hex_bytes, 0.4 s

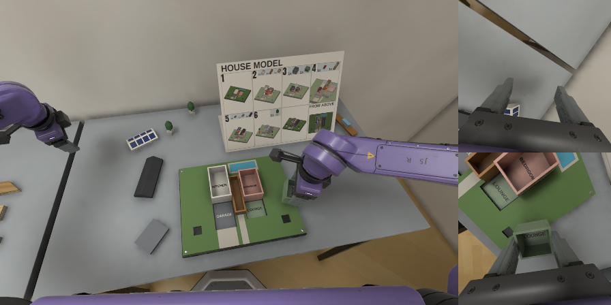R 185 534 249, -2 100 10, 25 -9 97, 59. L -495 502 410, -17 94 31, -48 -35 80, 76. Base. Head -1 55. Camera 1435, 0 82 57, 100 0 0

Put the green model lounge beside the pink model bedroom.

9036CD7F48507E9B7E79B800800800800800800309800800800800800
